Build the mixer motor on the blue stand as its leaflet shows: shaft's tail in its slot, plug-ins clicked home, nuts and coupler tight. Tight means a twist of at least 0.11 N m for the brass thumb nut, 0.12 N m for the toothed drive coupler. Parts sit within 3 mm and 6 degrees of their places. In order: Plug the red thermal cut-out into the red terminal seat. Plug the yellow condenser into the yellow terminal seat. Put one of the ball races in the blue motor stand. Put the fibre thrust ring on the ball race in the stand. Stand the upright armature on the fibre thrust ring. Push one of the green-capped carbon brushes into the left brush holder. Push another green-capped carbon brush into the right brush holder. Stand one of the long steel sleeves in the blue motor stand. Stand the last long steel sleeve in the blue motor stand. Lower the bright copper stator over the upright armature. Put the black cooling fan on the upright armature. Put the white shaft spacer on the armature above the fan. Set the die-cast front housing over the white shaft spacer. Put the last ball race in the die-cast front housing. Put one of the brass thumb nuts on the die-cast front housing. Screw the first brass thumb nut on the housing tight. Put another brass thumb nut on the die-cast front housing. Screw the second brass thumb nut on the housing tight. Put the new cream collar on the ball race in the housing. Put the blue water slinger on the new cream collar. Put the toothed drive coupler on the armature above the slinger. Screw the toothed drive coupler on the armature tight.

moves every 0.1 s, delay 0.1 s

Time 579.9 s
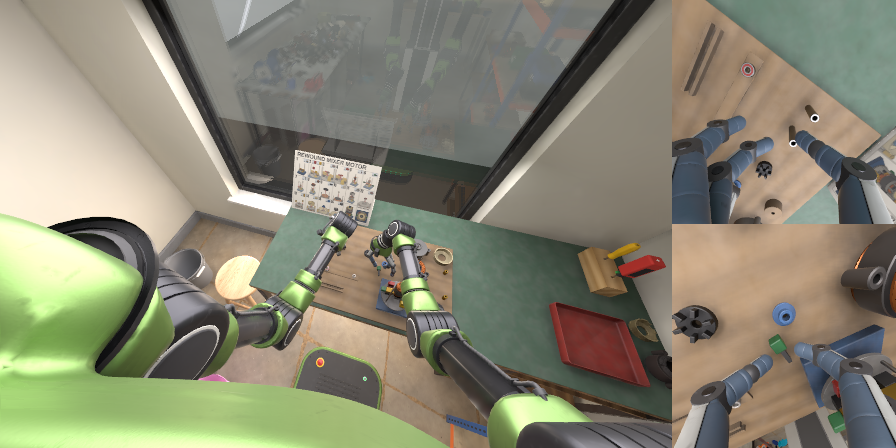C555 R545724350508596473583479448044t500479645i512520647m488561646e554646272 L501709371501600497479503598037t500521646i512451647m488482647e460654281

R500511499
R500507499
R500505499
R500503499
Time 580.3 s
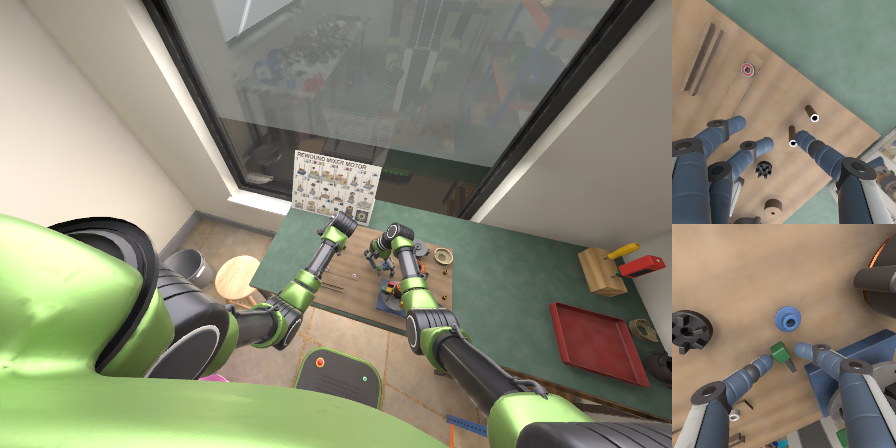C555 R545728350508596473583479448044t500479645i512520647m488561646e554645273 L501709371501600497479503598037t500521646i512451647m488482647e460654281

R500502499
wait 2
Rt500499501
Rt500498502
Rt500504501i500493501
Rt500510501
